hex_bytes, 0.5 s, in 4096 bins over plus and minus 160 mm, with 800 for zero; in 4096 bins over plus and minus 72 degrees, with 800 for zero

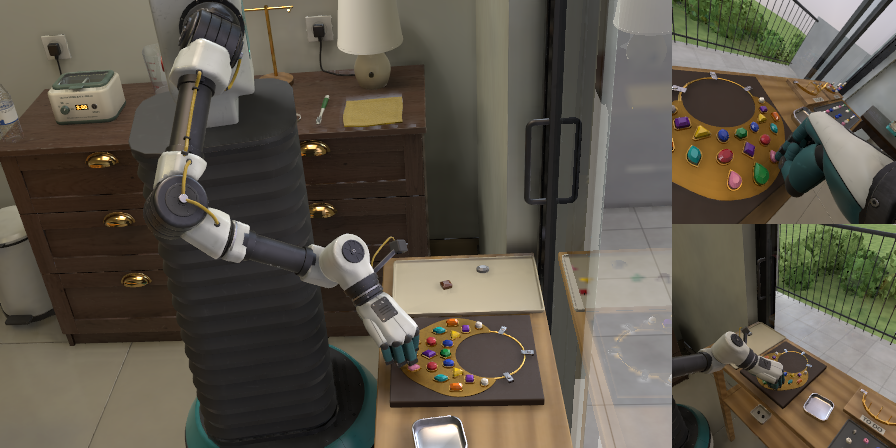R 27 1046 1145, 17 98 -5, 53 -14 -84, 0, tips 21 44 80, 18 44 123, 6 43 74, -10 40 67, -22 39 60. Base. Camera 1086, -6 54 84, 99 10 0

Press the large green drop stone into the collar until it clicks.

8D166D74980A81D737FFF8008008007FF80B7FE800800800800800800800800800800800800
